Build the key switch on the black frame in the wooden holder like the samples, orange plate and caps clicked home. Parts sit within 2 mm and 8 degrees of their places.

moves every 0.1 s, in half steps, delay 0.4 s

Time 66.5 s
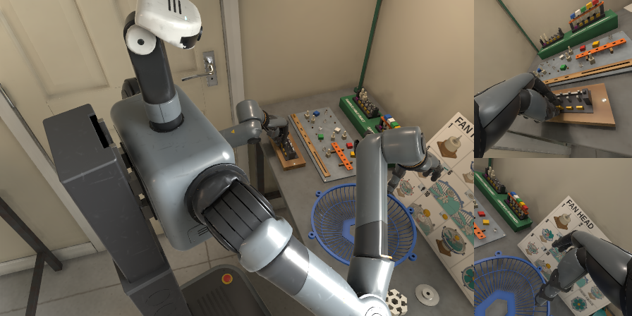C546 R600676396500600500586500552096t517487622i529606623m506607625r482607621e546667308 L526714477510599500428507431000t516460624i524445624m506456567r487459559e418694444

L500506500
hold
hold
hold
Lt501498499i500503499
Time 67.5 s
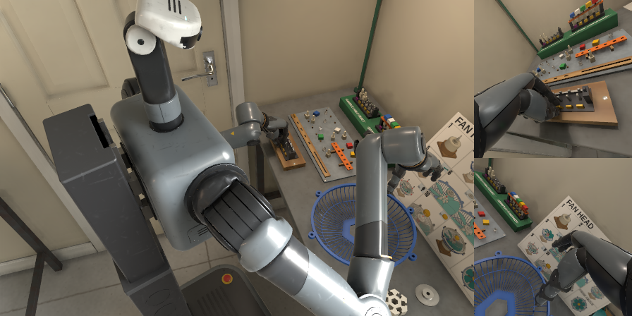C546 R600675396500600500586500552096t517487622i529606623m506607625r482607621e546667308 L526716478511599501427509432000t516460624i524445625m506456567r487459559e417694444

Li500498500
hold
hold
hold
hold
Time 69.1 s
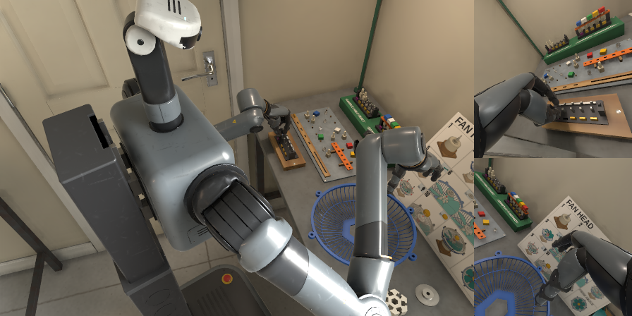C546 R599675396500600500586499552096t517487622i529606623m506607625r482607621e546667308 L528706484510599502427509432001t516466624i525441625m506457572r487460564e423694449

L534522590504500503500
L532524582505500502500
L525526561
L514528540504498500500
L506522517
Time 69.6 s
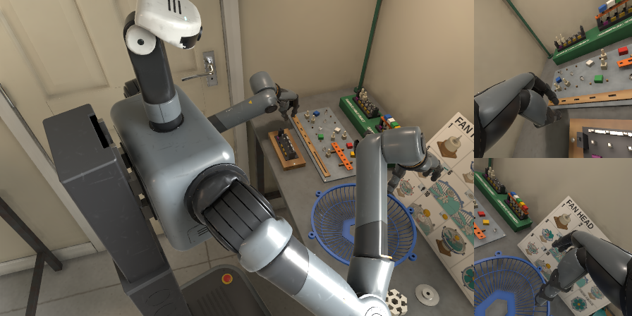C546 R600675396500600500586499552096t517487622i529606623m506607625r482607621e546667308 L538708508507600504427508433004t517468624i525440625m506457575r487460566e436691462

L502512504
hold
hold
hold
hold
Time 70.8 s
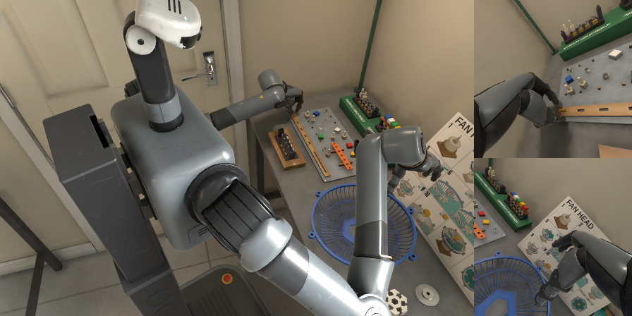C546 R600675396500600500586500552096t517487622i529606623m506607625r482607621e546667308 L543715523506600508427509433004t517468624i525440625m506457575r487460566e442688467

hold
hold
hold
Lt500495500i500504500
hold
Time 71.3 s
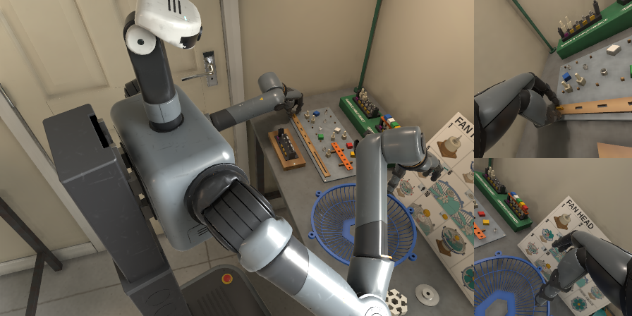C546 R600675396500600500586500552096t517487622i529606623m506607625r482607621e546667308 L543718523505600508426509434004t517468624i525440625m506457575r487460566e442688467

Lt500495500i500504500
Lt500495500i500504500
Lt500495500i500504500
Lt500495500i500505500
Lt500498499i500502499
Lt501495498i500505498m500500498r500500498
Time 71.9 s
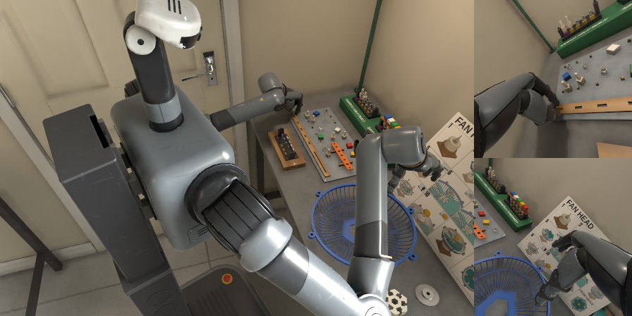C546 R600675396500600500586500552096t517487622i529606623m506607625r482607621e546667308 L543718523505600508426509434000t517464624i524443625m506457575r487460566e442688467

L500498500m500500497r500500497
L500492500t501493498i499506498
L500482500m500500497r500500497e497494508
L500474500m500500497r500500497
L497472495499500498500m500500497
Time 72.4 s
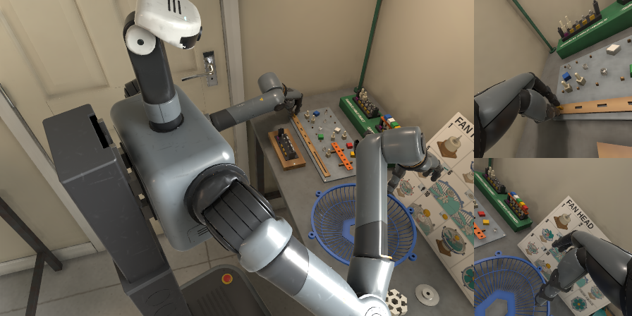C546 R600675396500600500586500552096t517487622i529606623m506607625r482607621e546667308 L543718523505600508426509434000t516462624i524446625m506456574r487460566e442688467

L492472484
L483472464496500497500m500500498r500499498
L472472440496500497500
L465474426496500497500
L463476418496498497500
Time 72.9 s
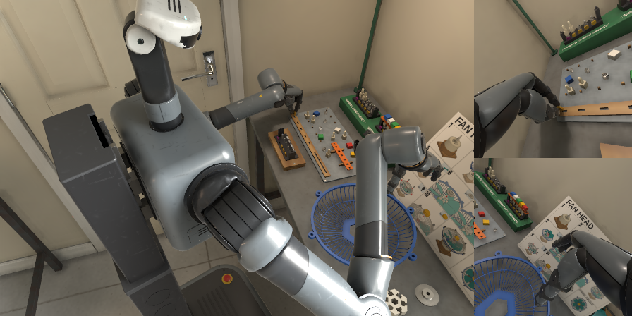C546 R600675396500600500586500552096t517487622i529606623m506607625r482607621e546667308 L543713523506600508426509433000t516460624i524446625m506456569r487460561e441688468

L462482416496498497500
L462490416496500497500
L460498417496500497500
L462508421496500497500
L468520433496500497500
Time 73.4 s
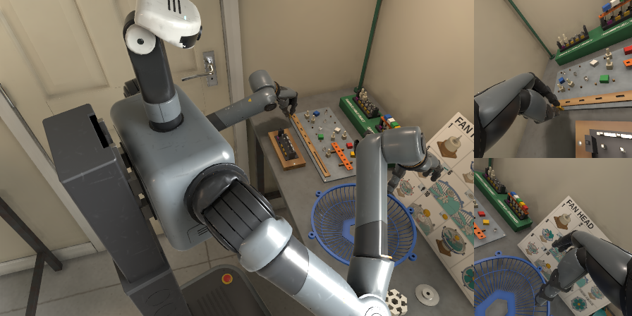C546 R599675396500600500586500552096t517487622i529606623m506607625r482607621e546667308 L535706504509599505427510433000t516460624i524446625m506456568r487459559e431692458

L478532455496500497500e459498469
L490534474496500497500
L496526491
L499516498
L500510500
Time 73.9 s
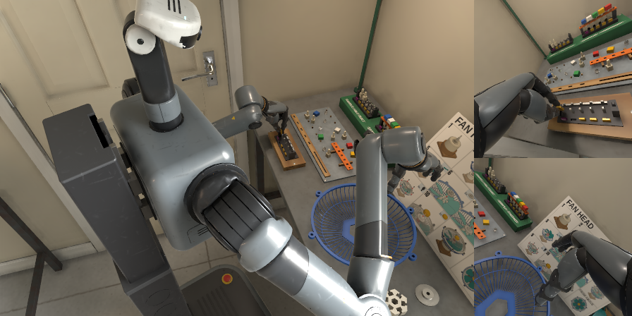C546 R599675396500600500586500552096t517487622i529606623m506607625r482607621e546667308 L526707486512599503427511432000t516460624i524446625m506456568r487459559e420694448

L500506500
hold
hold
L500500500
hold
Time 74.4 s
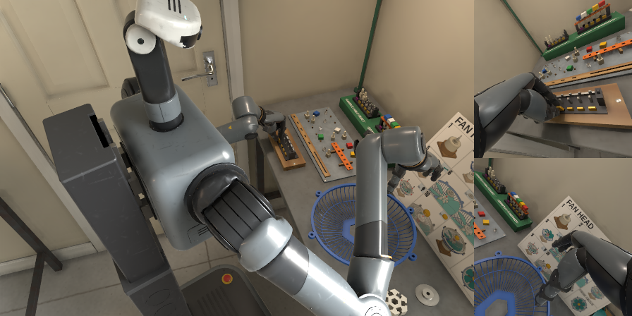C546 R600675396500600500586500552096t517487622i529606623m506607625r482607621e546667308 L525713482513599501427511432000t516460624i524446625m506456568r487459559e416693445

hold
L500502500t503494499i500507498m500499499
L501504502497496499500
L501504502
hold
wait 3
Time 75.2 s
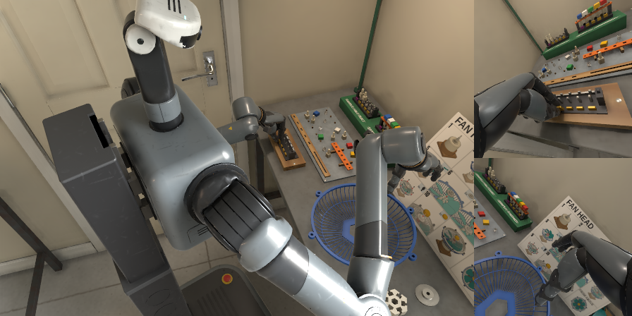C546 R600675396500600500586500552096t517487622i529606623m506607625r482607621e546667308 L525714482514599500429510431000t517461624i524446625m506455567r487459559e416694444

L500500500504502498500
L499502503505506497500
L499504503505506497500
L500506504
L500508504
L501506502
L500504500
hold
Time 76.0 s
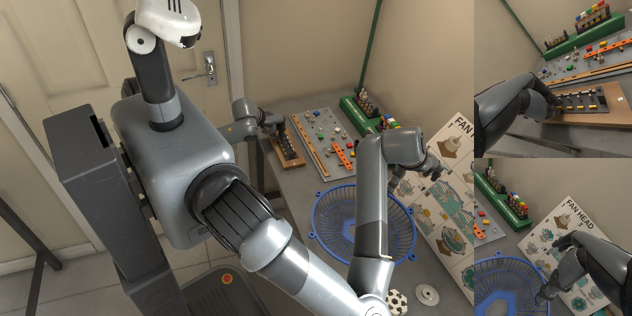C546 R600675396500600500586500552096t517487622i529606623m506607625r482607621e546667308 L525714483515599503427513433000t517461624i524446625m506455567r487459559e415693444

hold
hold
Lt501497499i500503499
Lt499500500i500501500
Lt500501500i500499500
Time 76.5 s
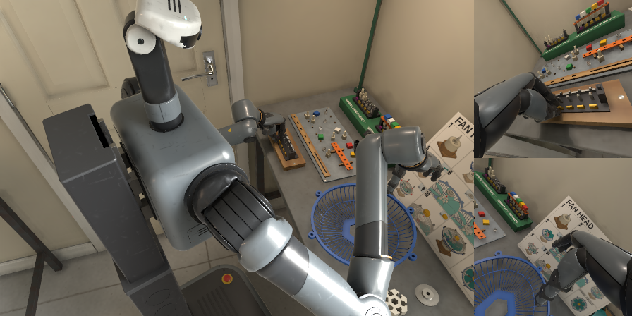C546 R600675396500600500586500552096t517487622i529606623m506607625r482607621e546667308 L525716483515599503427514433000t517461624i524446625m506455567r487459559e414693444

Lt500502500i500498500
L499502498t501502500i500498500
Lt500503500i500497500
L500500500t500503500i500497500m500500501r500500501
Lm500500502r500501502
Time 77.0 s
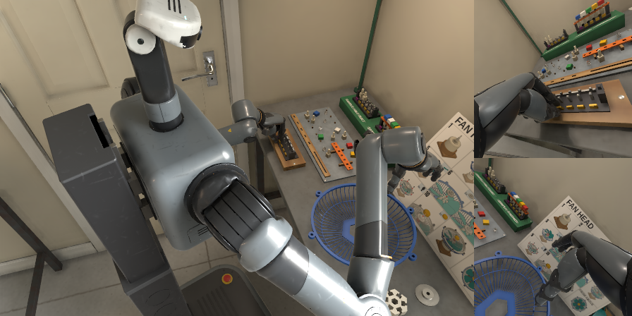C546 R600675396500600500586500552096t517487622i529606623m506607625r482607621e546667308 L525716483515599503427514433000t516462624i524445626m506455567r487459559e414693444

Lt500501499i500500499m500501505r500501504
Lt500500499m500500505r500501505
Lt500499500m500500505r500500505
Lt500499500r500500503
Lm500500502
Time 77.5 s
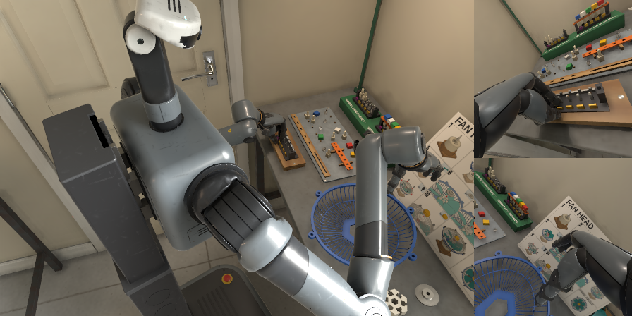C546 R600675396500600500586500552096t517487622i529606623m506607625r482607621e546667308 L525716483515599503427514433001t517466624i524442625m506455568r487459560e414693444

Lm500500502
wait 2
L500474500
L501454502
L512464506501506502500m500500499
L528486511500510504500t500503500i500497501
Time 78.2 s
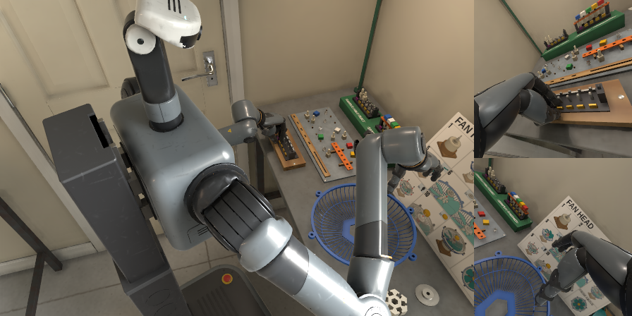C546 R600675396500600500586500552096t517487622i529606623m506607625r482607621e546667308 L525716483516599503427514433000t517465624i524443624m506456575r487460566e414693444

L551500522500512504500t500506500i501494501
L571504533500512504500t500506500r500500501
L582504538500512504500i500496500m500500501
L585504539502512504500
L585506539502512504500
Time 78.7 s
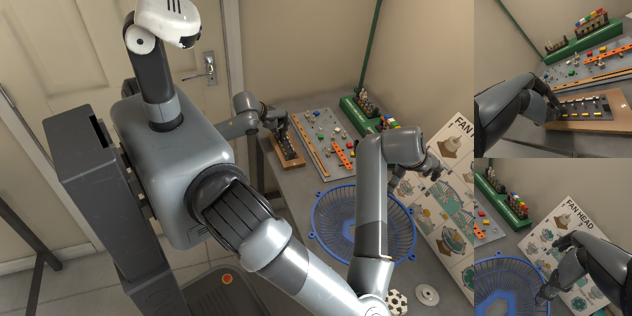C546 R599675396500600500586499552096t517487622i529606623m506607625r482607621e546667308 L527709484514599503424513436000t517465624i524442625m506456575r487460566e419693448

L587508538502512504500
L584510537500512504500
L578512534500514504500
L559512525502514504500
L536512516502512504500
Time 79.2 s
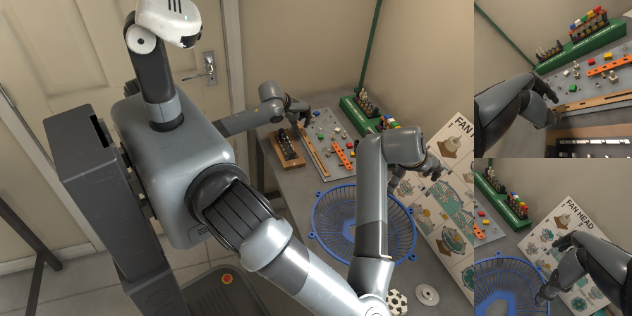C546 R600675396500600500586500552096t517487622i529606623m506607625r482607621e546667308 L548710494510600502417509445008t517471624i525436625m506456575r487460567e439691461

L516512506
L504510500
hold
hold
L500500500
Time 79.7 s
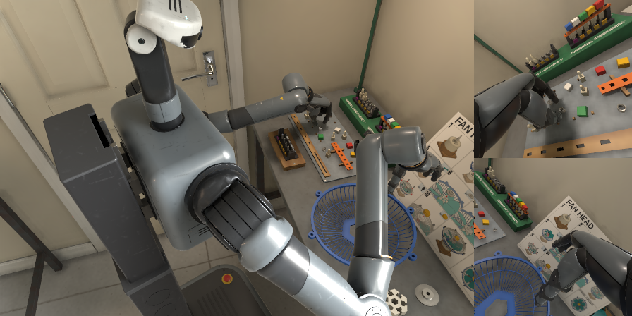C546 R600676396500600500586500552096t517487622i529606623m506607625r482607621e546667307 L566714503504600502410504456009t517471624i525436625m506456575r487460567e457684469

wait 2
L498508501
L498516501499502498500
L500518500
L500514500
L499512498
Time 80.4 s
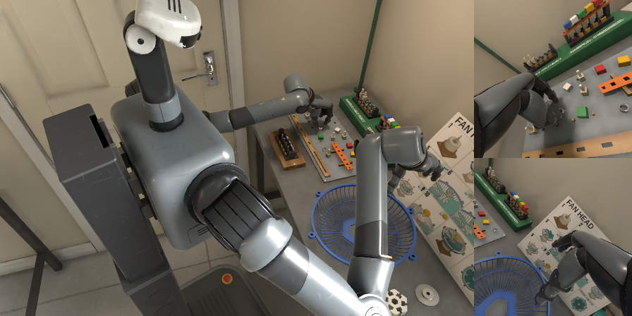C546 R600675396500600500586500552096t517487622i529606623m506607625r482607621e546667308 L567715503505600502410505456009t517471624i525436625m506456575r487460567e457685468

L500510500
hold
L498502501
hold
hold
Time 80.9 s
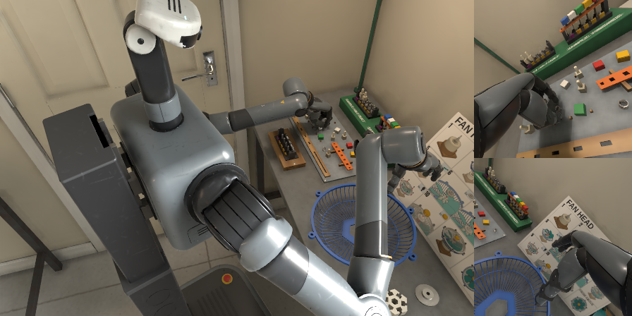C546 R600675396500600500586500552096t517487622i529606623m506607625r482607621e546667308 L567719502505600501410505457009t517471624i525436625m506456575r487460567e456685468

Lt500499500i500502500
L500500500t500497500i500504500
Lt500495500i499506500
Lt500495500i499506500
Lt500495500i499507500
Lt500495500i499507500
Lt500497499i499504498m500500499
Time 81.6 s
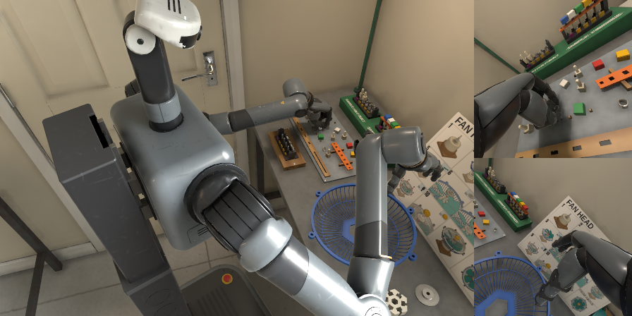C546 R599675396500600500586500552096t517487622i529606623m506607625r482607621e546667307 L566719502505600501410505457006t517470624i525439625m506456575r487460567e456685468

Lt501495498i500506497m500500497r500500497
Lt501494498
Lt501491498i499508498m500500497r500500497
L500494500m500500497r500500497
L497486499
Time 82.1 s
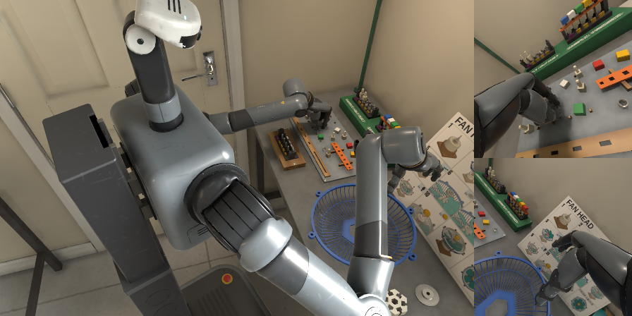C546 R600675396500600500586500552096t517487622i529606623m506607625r482607621e546667308 L567719503505600501410505457000t516466624i524444626m506456575r487460567e456685468

L491480491500498500500t503493498i499509497m500500497r500500497
L478480477500494500500
L461478456500494500500
L447478441500494500500m500500498r500499499
L437480433500494500500e441522475
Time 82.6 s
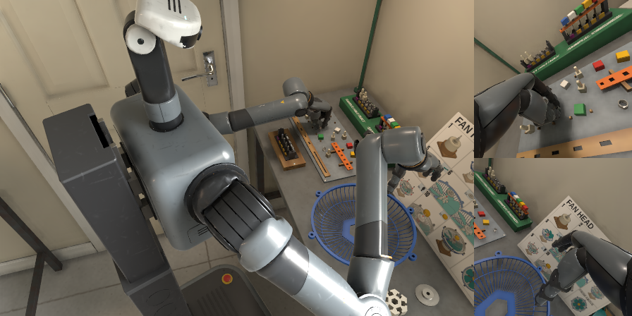C546 R600676396500600500586500552096t517487622i529606623m506607625r482607621e546667308 L566717502505600501410505457000t515465624i524444626m506456570r487460562e456685468

L432480428500494500500
L432482428501494502500
L434486427499496503500
L434488427499496503500
L440490434498494501500
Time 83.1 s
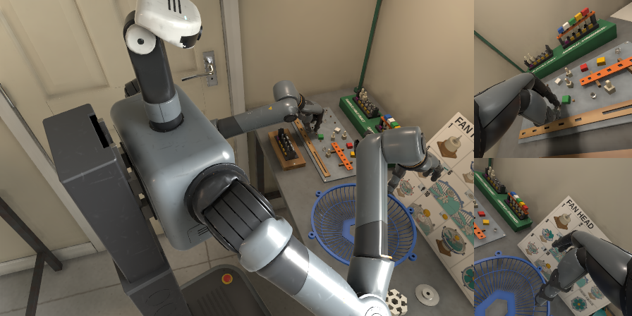C546 R600676396500600500586500552096t517487622i529606623m506607625r482607621e546667308 L555712490506600502413506452000t516466624i524444626m506456567r487459560e446690463

L454494451498494501500
L472498469499496503500
L488504484
L497506495
L500504500
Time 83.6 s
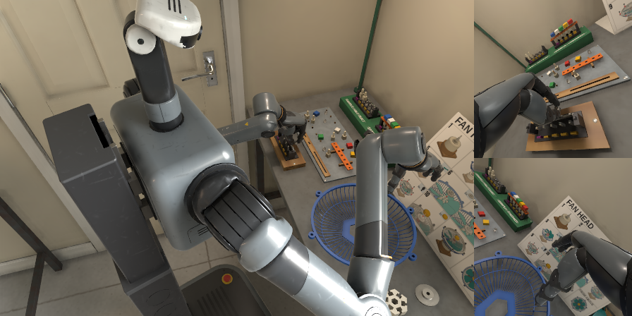C546 R599675396500600500586500552096t517487622i529606623m506607625r482607621e546667308 L536708470506600502415506447000t516466624i524444626m506456567r487459560e428694451

L500502500
hold
hold
hold
L500500500500498500500
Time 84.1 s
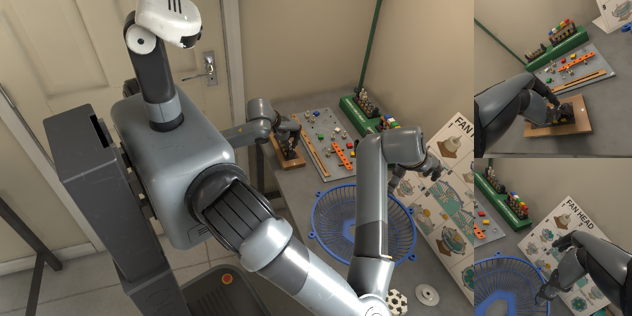C546 R600675396500600500586500552096t517487622i529606623m506607625r482607621e546667308 L534709467505600502416505446000t516466624i524444626m506456567r487459560e427695450

L500504500
L502508499502498499500t504492499
L500510500
L500512500
L500512500
L500510500
hold
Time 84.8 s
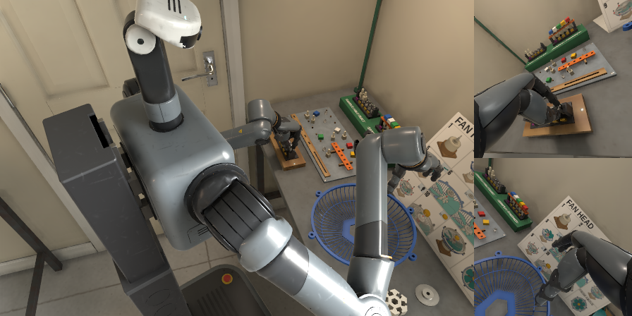C546 R600675396500600500586500552096t517487622i529606623m506607625r482607621e546667308 L534710467505600502417506445000t516466624i524444626m506456567r487459560e426695449

hold
hold
Lt501496499i500504499
Lt500500499i500501500
Lt500501500i500499500
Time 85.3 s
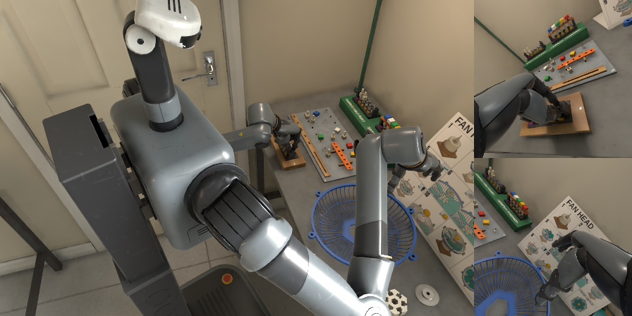C546 R600675396500600500586500552096t517487622i529606623m506607625r482607621e546667308 L534713467505600502417506445000t517466625i524444626m506456567r487459560e426695449

Lt500502500i500499500
Lt500502500i500498499
Lt500503500i500497500
Lt500506499i501492499m500500503r500501503
Lt500503499i500494499m500500505r500501505
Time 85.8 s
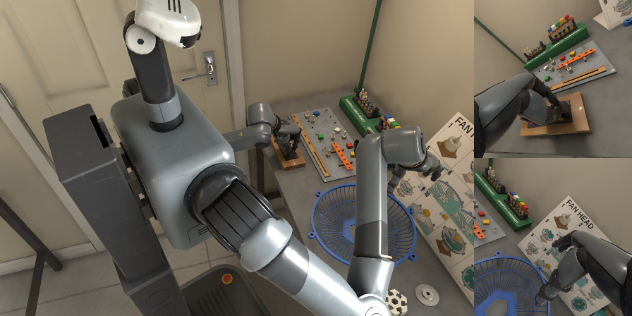C546 R600675396500600500586500552096t517487622i529606623m506607625r482607621e546667308 L534712467505600502417506445002t517468625i524443626m506456567r487459560e426695449

Lt500500499m500500506r500501505
Lm500500505r500500504
L500490500
L500474500i500501500
L505470506m500500501
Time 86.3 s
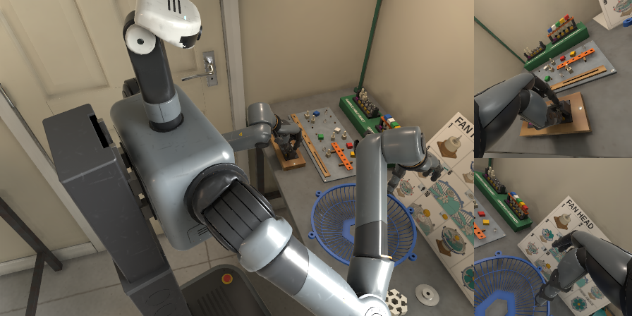C546 R600675396500600500586500552096t517487622i529606623m506607625r482607621e546667308 L534712467505600502417506445010t517473624i525437625m506456571r487460563e426695449

L511484515500502500500
L526498532500506500500i500499500
L543502553500506500500i500499500
L556504566500506500500
L565506575
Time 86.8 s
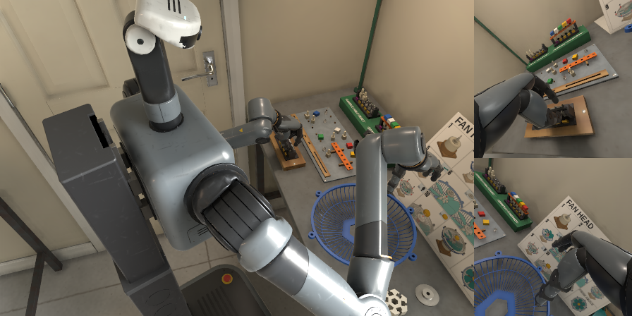C546 R599675396500600500586500552096t517487622i529606623m506607625r482607621e546667308 L535708468505600502417506445008t517471623i525437625m506456575r487460566e428695449

L567506581500504500500e559480549
L567506581499506498500
L567508581501506497500
L567510581501506497500
L566510577
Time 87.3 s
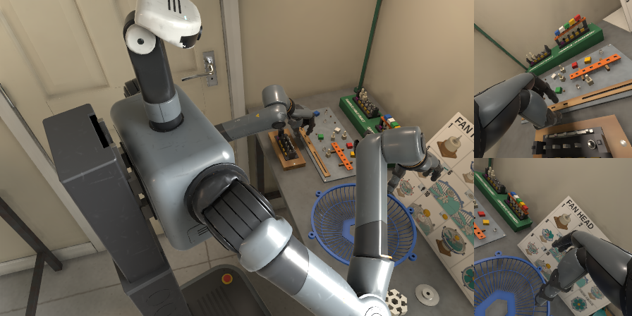C546 R600676396500600500586500552096t517487622i529606623m506607625r482607621e546667308 L550709486504600502414505449009t517471623i525436625m506456575r487460566e443691460

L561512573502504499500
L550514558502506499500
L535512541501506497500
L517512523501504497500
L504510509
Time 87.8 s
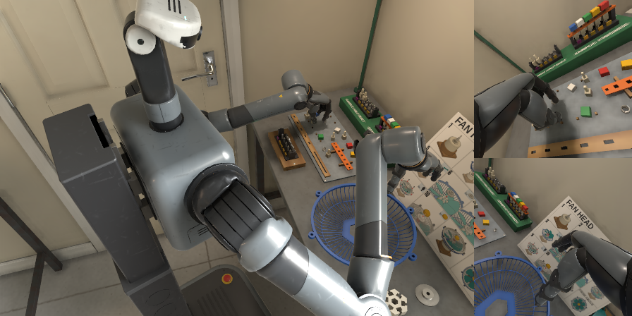C546 R600675396500600500586500552096t517487622i529606623m506607625r482607621e546667308 L566711505505600501412505453009t517471623i525436625m506456575r487460566e456685469

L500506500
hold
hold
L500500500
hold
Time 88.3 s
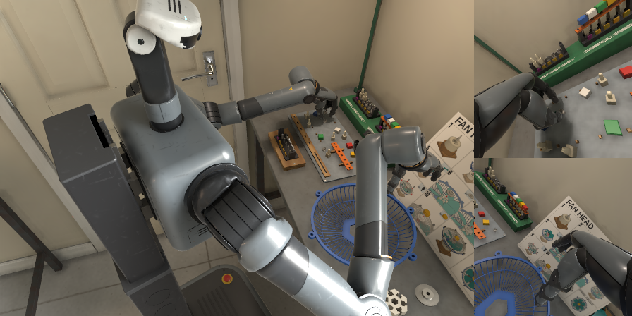C546 R600675396500600500586500552096t517487622i529606623m506607625r482607621e546667308 L573714513505600501410506457009t517471623i525436625m506456575r487460566e465679472

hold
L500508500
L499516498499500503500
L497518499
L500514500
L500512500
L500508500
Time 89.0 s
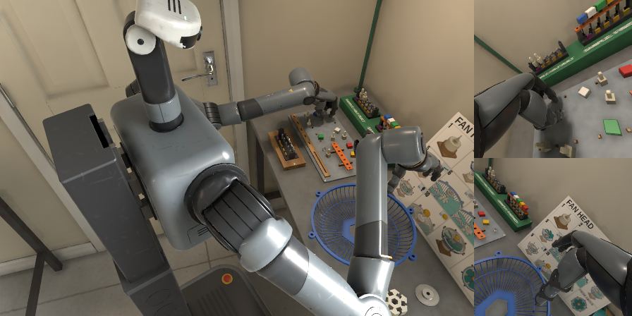C546 R600675396500600500586500552096t517487622i529606623m506607625r482607621e546667308 L573716513505600501410505457009t517471623i525436625m506456575r487460566e465680472

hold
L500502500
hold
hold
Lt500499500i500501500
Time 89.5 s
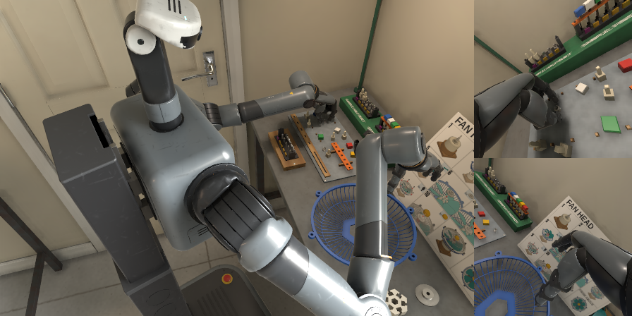C546 R600675396500600500586500552096t517487622i529606623m506607625r482607621e546667308 L573719513505600501410505457009t517471623i525436625m506456575r487460566e465680472

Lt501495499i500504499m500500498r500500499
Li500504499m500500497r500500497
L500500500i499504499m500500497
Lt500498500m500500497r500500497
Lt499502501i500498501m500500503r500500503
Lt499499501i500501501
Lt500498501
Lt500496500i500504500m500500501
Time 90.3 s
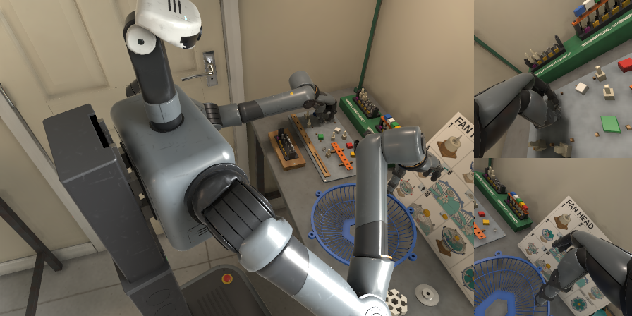C546 R600676396500600500586500552096t517487622i529606623m506607625r482607621e546667308 L573719513505600501410505457002t518467623i525440624m506456572r487460564e465680471

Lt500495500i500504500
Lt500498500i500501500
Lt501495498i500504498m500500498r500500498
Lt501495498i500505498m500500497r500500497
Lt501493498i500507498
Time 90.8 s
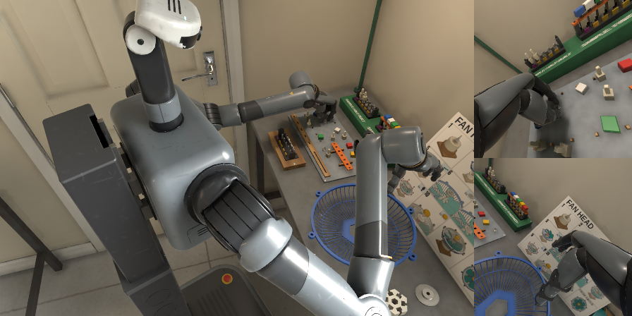C546 R600675396500600500586500552096t517487622i529606623m506607625r482607621e546667308 L573719513505600501410505457000t517466624i525441625m506456575r487460567e465680471

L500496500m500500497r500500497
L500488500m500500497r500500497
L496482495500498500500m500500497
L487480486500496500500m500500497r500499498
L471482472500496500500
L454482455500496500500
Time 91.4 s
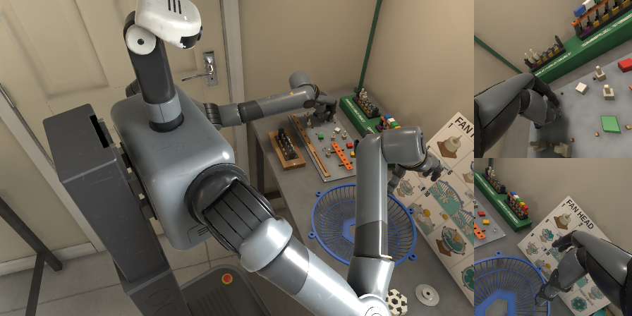C546 R600675396500600500586500552096t517487622i529606623m506607625r482607621e546667308 L573719513504600501410505457000t517464623i524442625m506456572r487460564e465680471

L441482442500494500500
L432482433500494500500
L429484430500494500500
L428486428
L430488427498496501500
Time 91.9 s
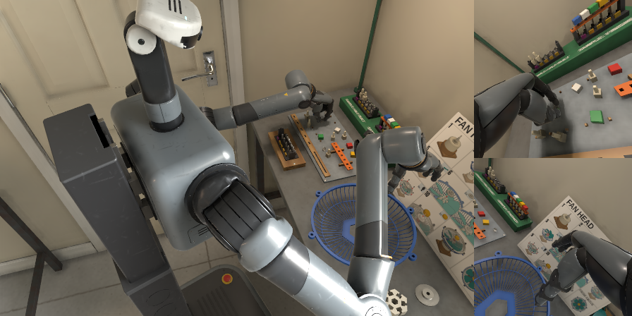C546 R600676396500600500586500552096t517487622i529606623m506607625r482607621e546667308 L567714507505600502411505454000t516464624i524442625m506456568r487459561e458684470

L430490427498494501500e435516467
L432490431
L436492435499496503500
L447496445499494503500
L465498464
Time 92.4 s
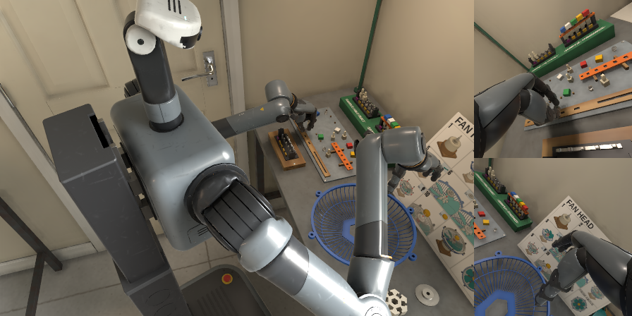C546 R600675396500600500586500552096t517487622i529606623m506607625r482607621e546667308 L548710488506600502414506450000t516464624i524442625m506456568r487459561e440692460

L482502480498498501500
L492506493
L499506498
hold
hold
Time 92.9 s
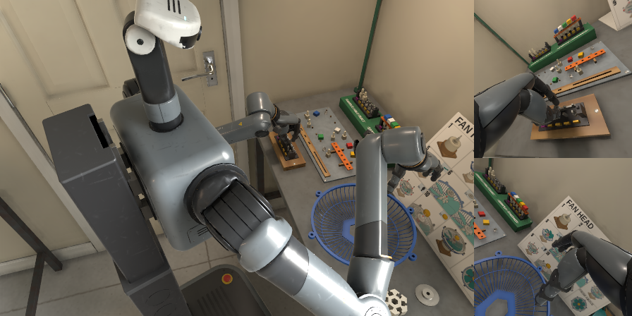C546 R599675396500600500586500552096t517487622i529606623m506607625r482607621e546667308 L533708473505600502416506446000t516464624i524442625m506456568r487459561e426694452

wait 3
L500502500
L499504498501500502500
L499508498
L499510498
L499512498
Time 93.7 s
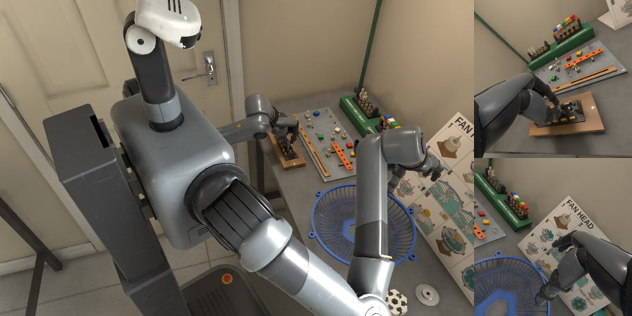C546 R600675396500600500586500552096t517487622i529606623m506607625r482607621e546667308 L532709472505600501417505445000t516464624i524442625m506456568r487459561e425694451

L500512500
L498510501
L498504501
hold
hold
